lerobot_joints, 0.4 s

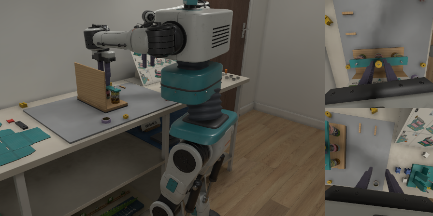R joints 110 54 -110 108 -80 82 64, 440 -260 978, 0 1 -100, -22 -98 -1, 48. L joints 85 -1 -89 54 85 -89 138, 547 -16 917, 0 1 -100, -99 12 0, 34. Torso joints 386. Base. Camera -456 1039 1359, 49 -79 -38, -85 -53 2
{"right_j1.pos": 109.8, "right_j2.pos": 54.1, "right_j3.pos": -110.2, "right_j4.pos": 107.9, "right_j5.pos": -80.1, "right_j6.pos": 82.5, "right_j7.pos": 63.6, "right_grip.pos": 38, "left_j1.pos": 85.4, "left_j2.pos": -1.0, "left_j3.pos": -88.8, "left_j4.pos": 53.9, "left_j5.pos": 85.3, "left_j6.pos": -88.8, "left_j7.pos": 137.9, "left_grip.pos": 27, "t1.pos": 386.0, "forward.pos": 0.0, "left.pos": 0.0, "turn_left.pos": 0.0}

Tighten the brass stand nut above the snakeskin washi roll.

{"right_j1.pos": 109.8, "right_j2.pos": 54.1, "right_j3.pos": -110.2, "right_j4.pos": 108.0, "right_j5.pos": -80.1, "right_j6.pos": 82.5, "right_j7.pos": 63.7, "right_grip.pos": 38, "left_j1.pos": 85.4, "left_j2.pos": -0.9, "left_j3.pos": -88.8, "left_j4.pos": 54.2, "left_j5.pos": 85.2, "left_j6.pos": -88.7, "left_j7.pos": 137.5, "left_grip.pos": 0, "t1.pos": 386.0, "forward.pos": -0.2, "left.pos": 0.0, "turn_left.pos": 0.0}
